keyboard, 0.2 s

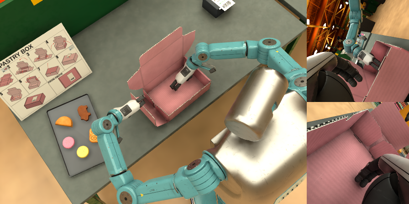R 41 1510 763, -10 99 11, -78 -1 -62, 60, tips 14 9 124, 20 85 125, 5 83 125. L -164 1359 587, 8 84 53, -81 37 -46, 50, tips 15 -14 124, 21 -79 125, 5 -79 126. Base. Camera 1527, -6 91 40, 100 6 0

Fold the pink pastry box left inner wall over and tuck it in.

R> x2 L> a22 f16 s17 i5 e3 l5
